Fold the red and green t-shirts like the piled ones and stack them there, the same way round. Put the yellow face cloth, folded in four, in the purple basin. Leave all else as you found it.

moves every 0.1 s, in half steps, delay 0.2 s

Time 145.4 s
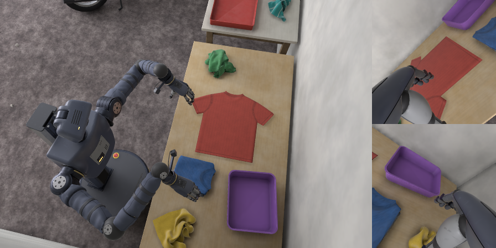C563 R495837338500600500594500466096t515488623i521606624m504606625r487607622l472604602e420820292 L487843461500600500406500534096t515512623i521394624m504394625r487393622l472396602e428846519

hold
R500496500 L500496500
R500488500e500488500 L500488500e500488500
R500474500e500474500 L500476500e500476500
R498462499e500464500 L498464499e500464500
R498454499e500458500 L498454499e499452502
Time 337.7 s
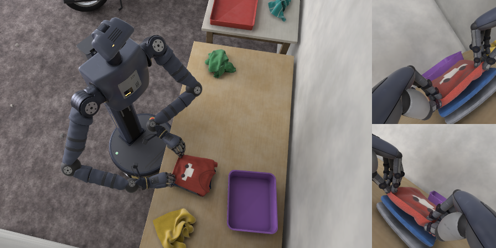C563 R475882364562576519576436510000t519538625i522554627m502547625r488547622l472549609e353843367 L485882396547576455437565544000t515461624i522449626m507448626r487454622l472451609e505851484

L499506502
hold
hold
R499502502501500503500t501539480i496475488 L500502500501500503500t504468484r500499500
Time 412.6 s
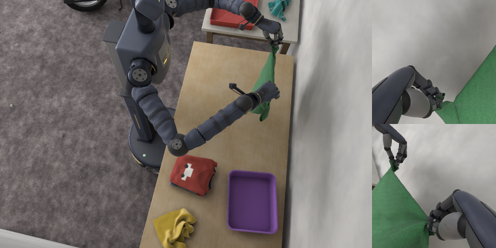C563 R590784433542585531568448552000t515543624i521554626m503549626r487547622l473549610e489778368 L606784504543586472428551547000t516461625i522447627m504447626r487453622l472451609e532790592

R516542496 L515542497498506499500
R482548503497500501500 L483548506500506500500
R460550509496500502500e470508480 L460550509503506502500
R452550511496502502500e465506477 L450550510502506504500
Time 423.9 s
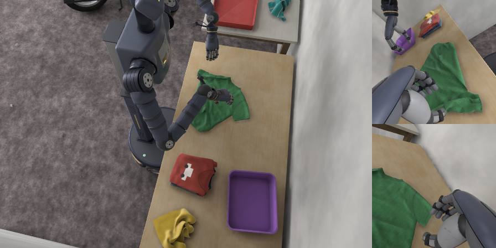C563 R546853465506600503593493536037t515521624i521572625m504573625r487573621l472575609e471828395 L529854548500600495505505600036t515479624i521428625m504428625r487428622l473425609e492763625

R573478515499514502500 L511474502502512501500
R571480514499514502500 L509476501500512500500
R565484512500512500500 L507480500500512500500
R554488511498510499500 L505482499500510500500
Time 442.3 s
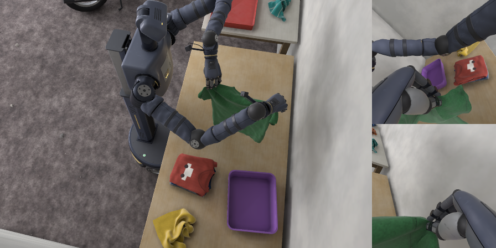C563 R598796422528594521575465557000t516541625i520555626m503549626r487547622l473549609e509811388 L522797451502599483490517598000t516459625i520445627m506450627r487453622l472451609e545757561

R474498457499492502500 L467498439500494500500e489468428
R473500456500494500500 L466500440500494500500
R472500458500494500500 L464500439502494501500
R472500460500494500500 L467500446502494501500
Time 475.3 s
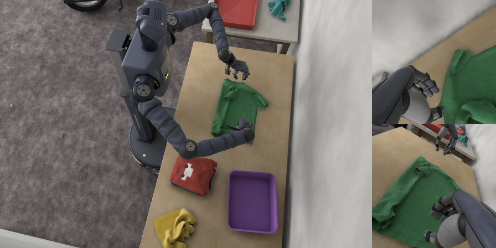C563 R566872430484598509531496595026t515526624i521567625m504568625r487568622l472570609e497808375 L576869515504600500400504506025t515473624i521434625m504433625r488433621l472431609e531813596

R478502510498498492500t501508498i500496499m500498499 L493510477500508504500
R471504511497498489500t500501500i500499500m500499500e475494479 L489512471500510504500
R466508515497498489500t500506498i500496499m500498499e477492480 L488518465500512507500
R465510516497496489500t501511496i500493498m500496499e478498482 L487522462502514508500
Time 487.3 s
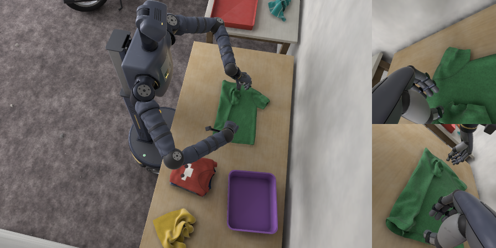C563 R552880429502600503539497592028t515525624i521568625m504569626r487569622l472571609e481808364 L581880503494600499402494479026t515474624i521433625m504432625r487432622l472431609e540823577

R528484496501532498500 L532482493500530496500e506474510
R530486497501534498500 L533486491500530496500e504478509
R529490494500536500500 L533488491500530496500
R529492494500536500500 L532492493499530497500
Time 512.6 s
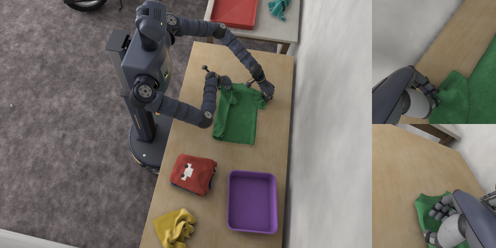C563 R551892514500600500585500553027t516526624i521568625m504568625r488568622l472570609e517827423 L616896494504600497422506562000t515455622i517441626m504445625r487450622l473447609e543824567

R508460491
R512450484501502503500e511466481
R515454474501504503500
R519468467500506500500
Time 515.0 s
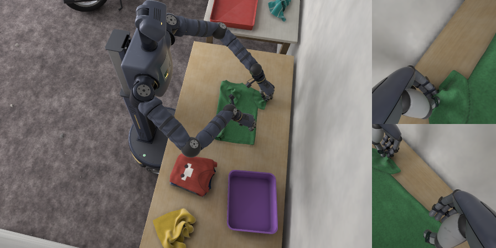C563 R579879438503600501600497499027t516526624i521568625m504568625r488568622l472570609e501813380 L616896494504600497422506562000t515455622i517441626m504445625r487450622l473447609e543824567

R531530451500516500500
R530538457500514500500e506512510
R523548469500510500500e505516512
R513552482500506500500e504522514
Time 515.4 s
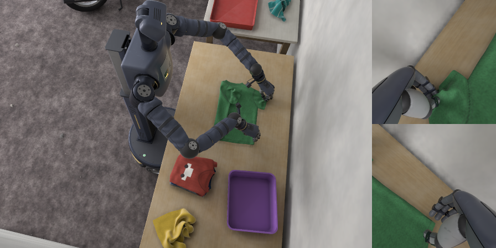C563 R585885426504600500599496487027t516526624i521568625m504568625r488568622l472570609e499816379 L616896494504600497422506562000t515455622i517441626m504445625r487450622l473447609e543824567

R507546492500504500500e502522513 Lt504474486
R504532498e501516510
R502518501
hold
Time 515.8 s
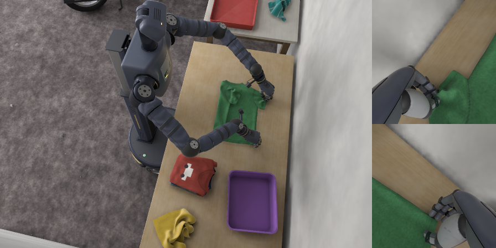C563 R588894423504600500598496483027t516526624i521568625m504568625r488568622l472570609e500819382 L616896494504600497422506562000t515455622i517441626m504445625r487450622l473447609e543824567

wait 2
R503502499
R503504499
R503506499
R502506501
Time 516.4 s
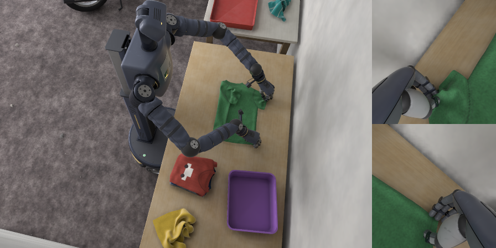C563 R588896423504600500598496482027t516526624i521568625m504568625r488568622l472570609e500821382 L616896494504600497422506562000t515455622i517441626m504445625r487450622l473447609e543824567

Rt499500501
R502506501
R503508499
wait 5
R501508498t500506500i500495500m500495500r500495500l500495500
R498508499
R498510499t500506500i500495500m500495500r500495500l500495500
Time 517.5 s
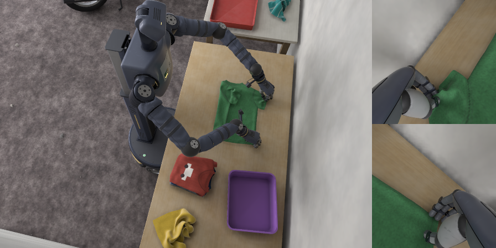C563 R588896423504600500598496482027t515526625i521568625m504568625r488568622l472570609e500821383 L615896494505600497422506562000t515455622i517441626m504445625r487450622l473447609e543824566

R498510499t500506500i500495500m500495500r500495500l500495500
R498510499t500506500i500495500m500495500r500495500l500495500
R498510499t500507499i500495500m500495500r500495500l500495500
R498510499t501507499i500495500m500494500r500495500l500495500
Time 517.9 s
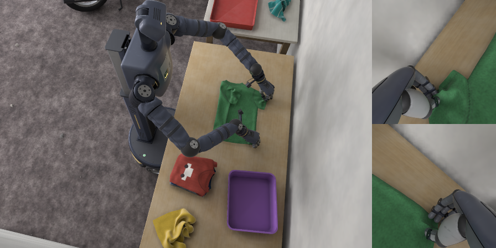C563 R587896423504600500598496483017t515531625i521562625m504562625r488562622l472564609e500821382 L615896494505600497422506562000t515455622i517441626m504445625r487450622l473447609e543824566

R498510499t501507500i500494500m500494500r500495500l500495500
R498510499i500494500m500494500r500495500l500495500
R497510498t500506500i500494500m500494500r500495500l501495500
Rt500508499i500493499m500493499r500495500l501495500
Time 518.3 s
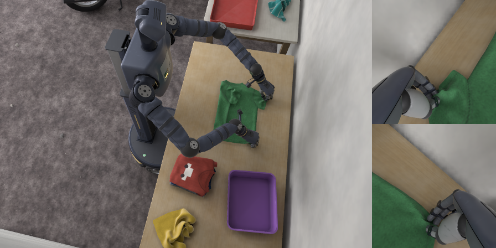C563 R587896423504600500598496483004t515537625i521556626m504555626r488556622l472558609e499821382 L615896494505600497422506562000t515455622i517441626m504445625r487450622l473447609e543824567

R498510499t500508499i500493498m500493499r500494500l500495500
Rt501510497m500496498l500496500
Rt503525490i498487494m501492495
Rt505537482i497481491m501488493
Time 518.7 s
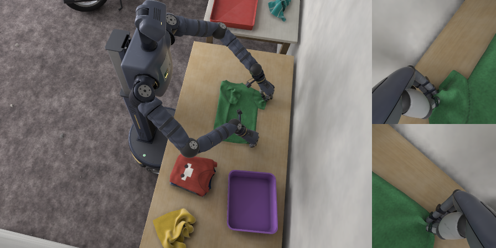C563 R586896423504600500598496483000t515539626i521551626m504551627r488550622l472552609e499821382 L615896494505600497422506562000t515455622i517441626m504445625r487450622l473447609e543824567

Rt505540479i497479490
Rt506538480
Rt506537481m504488494
hold
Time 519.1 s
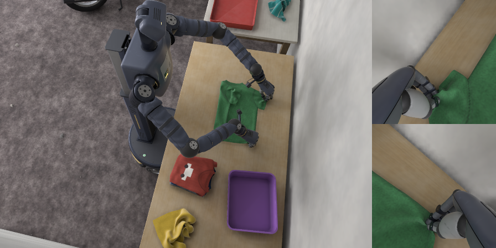C563 R586896423504600500598496483000t514543625i522548625m501550626r488547622l472549609e499821382 L615896494504600497422506562000t515455622i517441626m504445625r487450622l473447609e543824567

Rt506531483
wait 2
R501506498500500500500 L500510504
R499504497498500499500 L497506505502498501500
R499500497499500497500 L495496504500498500500
R497496498499500497500 L495486504
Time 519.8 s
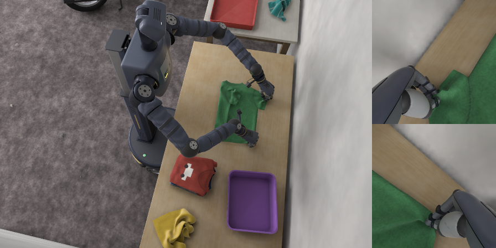C563 R586896423504600500598496483000t513549623i522546624m501551626r488547622l472549609e499821382 L615896495504600497422505562000t515455622i517441626m504445625r487450622l473447609e543824567

R496490500499502495500 L494476503498498499500
R496486500499502495500 L493470500
R496484500499500495500 L493470500499498497500
R496484500500500493500 L493470500498498496500
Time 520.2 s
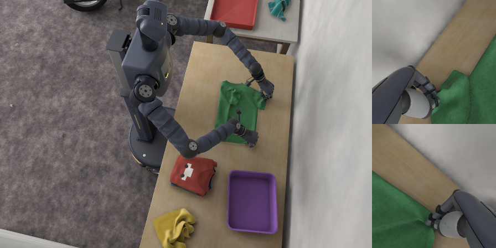C563 R586894423507600498598493482000t513550623i522546624m501551627r488547622l472549609e498821380 L614893495505600496421506561000t515455622i517441626m504445625r487450622l473447609e543823570

R496488502 L493474500
R497490501500500496500 L495478501
R498490499498500496500 L496482500498498499500
R497494498 L497488501
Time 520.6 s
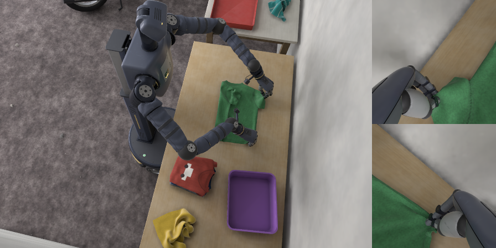C563 R585891423511599498598489482000t512552622i522546624m502549626r488547622l472549609e496821379 L613887496507600495420509560000t515455622i517441626m504445625r487450622l473447609e542821574

L497494501
R500500500501500498500t506526485
Rt502490503i499504501m502502500r500504500l500503500
Rl500504500
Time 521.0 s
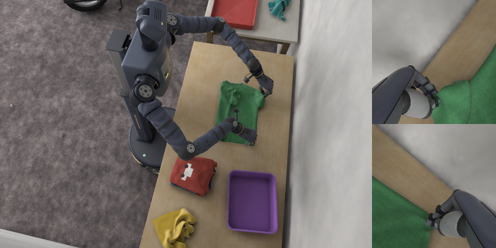C563 R585890423513599497598487482000t513553622i522546624m502548626r488547622l472549609e495821378 L612884496508600494420509559000t515455622i517441626m504445625r487450622l473447609e542820575

Ri500503501l500503500
Rt502499500i500499500m501498499
R499500502t501501498i501498499m500498498
R497498501t500495500i501501500m500499499
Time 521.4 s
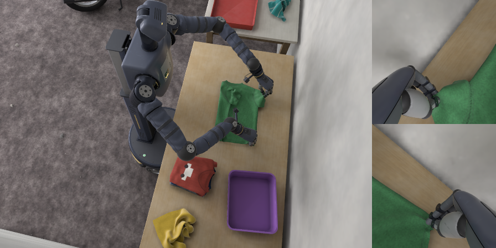C563 R585890423514599497597486482000t513551622i521548625m503551626r488551622l472553609e495821378 L612884496507600494420509559000t515455622i517441626m504445625r487450622l473447609e542820575

Rt499493501i501503501m500500499
Rt499495501i501502501 L500500500
R500500500t499495501i501503501
Rm500500501
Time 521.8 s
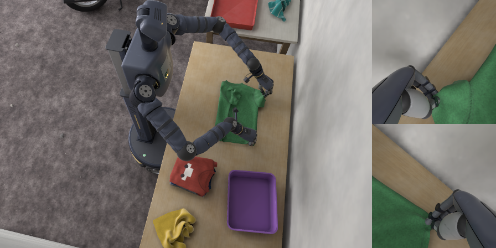C563 R584890423514599497597486482000t513551620i523548624m503550625r488551622l472553609e495821378 L612884496507600494420509559000t515455622i517441626m504445625r487450622l473447609e542820575

R502500501499500502500t498493501i502505502m499502501r500502500l500502500
R503500502501500503500t497483502i503512503m500509501r500508500l498509501
R504498500502500504500t497473502i502523504m499520503r500518500l499515501
R504498500501500505500t497472502i502523503m500517501r500514500l500516500
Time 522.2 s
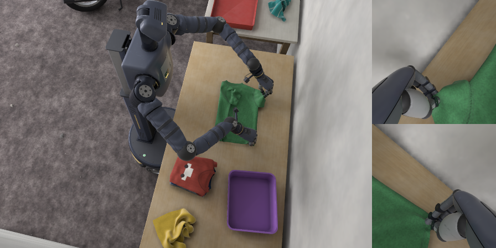C563 R585890423513599497598487482000t513550620i523548625m503550625r488552622l472554609e495821378 L612884496507600494420509559000t515455622i517441626m504445625r487450622l473447609e542820575

R504498500t500483501i499513501m501512500l501511499
R504500500500500504500t502493500i499507499m501506498r500506500l501507499
R504498500t502499501i498503499r500505500
R503498502501498503500t502500501i498501498
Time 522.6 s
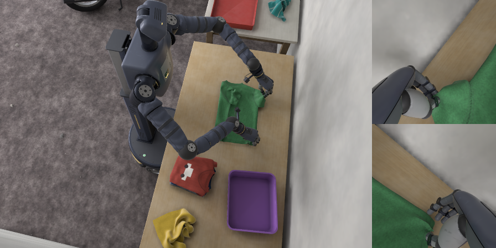C563 R586889423510599498598490482034t511521622i525571628m503569626r488567622l472571609e496820379 L612884496507600494420509559000t515455622i517441626m504445625r487450622l473447609e542820575

R503498502501498505500t502501501i498499499 Ll500501500
R504498500501500505500m501500500
R504498500t501501501
R504498500501500503500i499499499
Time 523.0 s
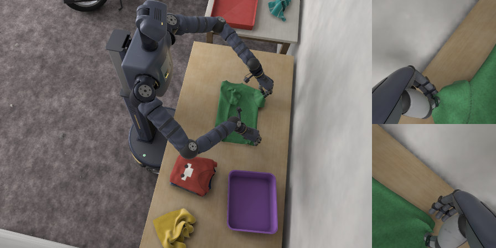C563 R586889423507600499598493483037t513521623i523573627m503572625r488572622l472573609e498819379 L612884496507600494420509559000t515455622i517441626m504445625r487450622l473448609e542820575

R503498502
R502500501501500503500t501501501
R500500500i499500500
hold
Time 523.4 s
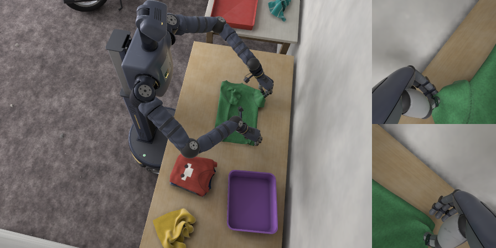C563 R587889424505600499598495483035t514522624i522571626m504572626r488572622l472573609e499819380 L612884496507600494420509559000t515455622i517441626m504445625r487450622l473448609e542820575

hold
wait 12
R500508500
R500516500
R500520500
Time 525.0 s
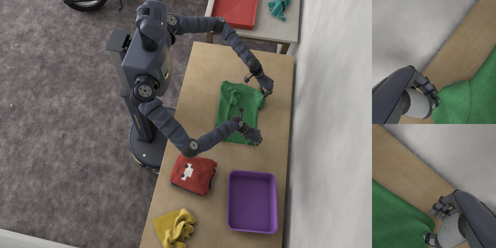C563 R587889423504600499598496483034t515523625i521571626m504572626r488572622l472573609e499818380 L612884496507600494420509559000t515455622i517441626m504445625r487450622l473448609e542820575

R500520500e502504504
R501518498
R501516498499500497500
hold
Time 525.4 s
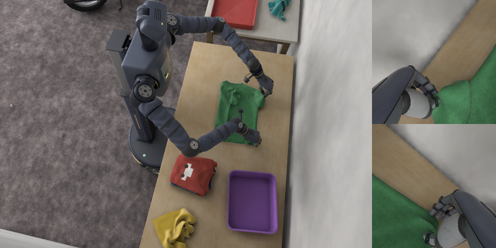C563 R587893423504600499598496483034t515523625i521571626m504572626r488572622l472573609e499820381 L612884496507600494420509559000t515455622i517441626m504445625r487450622l473448609e542820575

R500504500500500500500
R500500500
hold
hold
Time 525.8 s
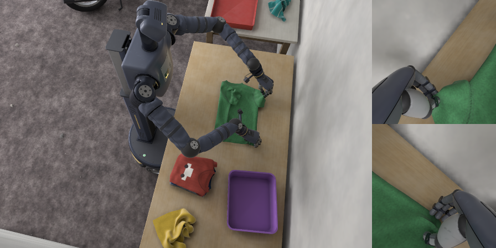C563 R587895423504600499598495483034t515523625i521571626m504572626r488572622l472573609e499821382 L612884496507600494420509559000t515455622i517441626m504445625r487450622l473448609e542820575

R500502500
R500504500
R500506500
hold
R500506500
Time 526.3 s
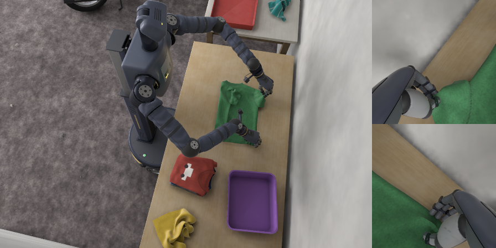C563 R587896423504600499598496483034t515522625i521571626m504572626r488572622l472573609e500821382 L612884496507600494420509559000t515455622i517441626m504445625r487450622l473448609e542820575

hold
R498508499
Rt501500499
hold
hold
Rt502500500
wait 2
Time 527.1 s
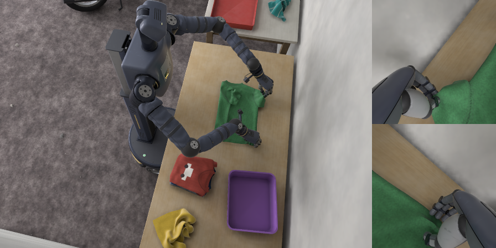C563 R587896423504600499598496483035t514522624i521571626m504572626r488572622l472573609e500821382 L612884496508600494420509559000t515455622i517441626m504445625r487450622l473448609e542820575

Rt501503501i500494500m500495500r500495500l500495500
R497506501t500503501
Rt500504501i500493500m500494500r500494500l500495500
R496508500t501505500i500493500m500494500r500494500l500495500
R496508500t501506500i500493500m500494500r500494500l500495500
R496508500t501506500i500493500m500494500r500494500l500495500
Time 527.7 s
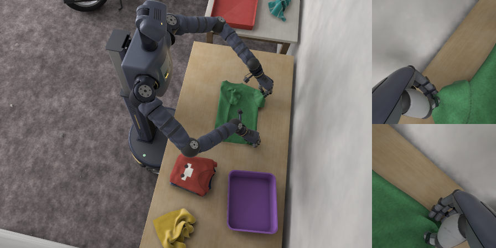C563 R587896424504600499598496483027t514524625i521565626m504566626r488566622l472568609e499821382 L612884496508600494420509559000t515455622i517441626m504445625r487450622l473448609e542820575

R496508500t501506500i500493500m500494500r500494500l500494500
R496508500t501506500i500493500m500494500r500494500l500495500
R496508500t501506499i500492499m500494499r500494500l501494500
R496510500t500507499i500492498m500494499r500494500l501494500
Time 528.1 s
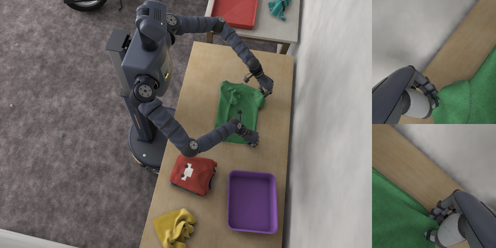C563 R586896424504600499598496483013t515529625i521556626m504559626r488558622l472561609e499822382 L612884496508600494420509559000t515455622i517441626m504445625r487450622l473448609e542820575

Rt500506500i500494498m500494500r500494500l500494500
R498508499r500494500l500495500
Rt501500500m500495500r500495499l500495500
Rt501509497m500497498l500496500
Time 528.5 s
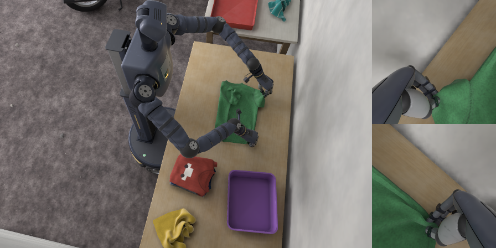C563 R586896424504600499598496483002t514534625i521549625m504552625r487552622l472555609e499822382 L612884496508600494420509559000t515455622i517441626m504445625r487450622l473448609e542820575

Rt503522492i499490496m501494497
R498510499t504534485i498484493m501492495
Rt505537482i497482491m501491495
hold
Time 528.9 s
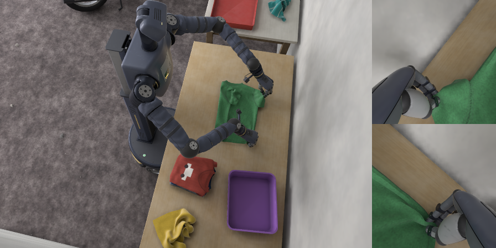C563 R586896424504600499598496483000t515536624i522549625m504550625r487547621l472549609e499822381 L612884496508600494420509559000t515455622i517441626m504445625r487450622l473448609e542820575

Ri497481491
hold
Rm500490495
Rt505536482i497480490m500489495
R498508499 L500500500
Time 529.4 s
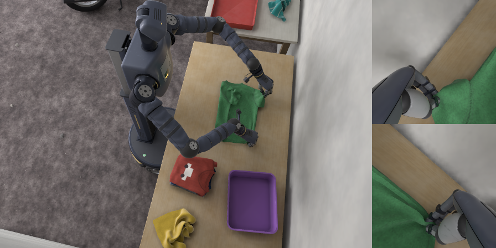C563 R585896424505600499598495483000t515537624i522549625m505550625r487547621l472549609e498822381 L612884496508600494420509559000t515455622i517441626m504445625r487450622l473448609e542820575

R498504499499500497500 L498496499
R497498498 L496494500499500497500
R496492500500500496500i498480490 L493490500498500496500
R495486501500500493500 L490486501498500496500
